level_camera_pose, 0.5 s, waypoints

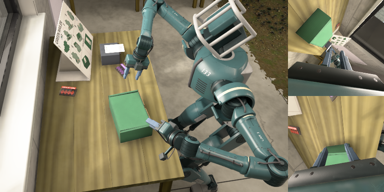R -35 976 1058, -30 95 -7, 93 31 22, 54. L 57 913 712, -64 27 71, -45 -89 -6, 25. Base. Camera 1111, 2 73 69, 100 -3 0
R491744514470595493593531522054 L514728428436527571455411494025 B500500500

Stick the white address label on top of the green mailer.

R483744549446583489581555518042
